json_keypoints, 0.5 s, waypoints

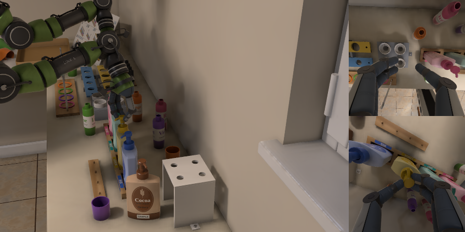R 596 -62 195, -1 4 -100, -50 86 4, 11, tips 0 -13 142, 12 17 146, -12 14 146. L 618 318 242, 10 0 -99, -6 -100 -1, 35, tips 0 27 145, 12 -26 146, -12 -26 147. Base. Camera 432 -1274 812, 24 86 -45, 96 -27 0
{"right": {"points": [597.1, -67.5, 314.5, 603.4, -75.8, 193.9, 587.7, -48.9, 195.3], "thumb": [0.0, -12.7, 142.2], "index": [11.5, 17.2, 146.0], "middle": [-11.5, 14.0, 145.8]}, "left": {"points": [606.1, 317.4, 361.0, 616.5, 289.8, 241.4, 619.8, 345.2, 241.8], "thumb": [0.0, 26.7, 145.4], "index": [11.5, -25.9, 146.5], "middle": [-11.5, -25.7, 146.8]}, "base": [0.0, 0.0, 0.000]}

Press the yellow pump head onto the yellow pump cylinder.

{"right": {"points": [597.0, -67.6, 313.9, 599.0, -71.3, 193.6, 588.6, -54.2, 194.6], "thumb": [0.0, 12.2, 129.2], "index": [11.5, -7.8, 135.1], "middle": [-11.5, -8.9, 134.8]}, "left": {"points": [608.2, 317.5, 360.3, 618.4, 289.9, 240.7, 621.6, 345.3, 241.0], "thumb": [0.0, 26.4, 144.8], "index": [11.5, -26.4, 146.4], "middle": [-11.5, -25.8, 146.8]}, "base": [-0.1, 0.0, 0.000]}
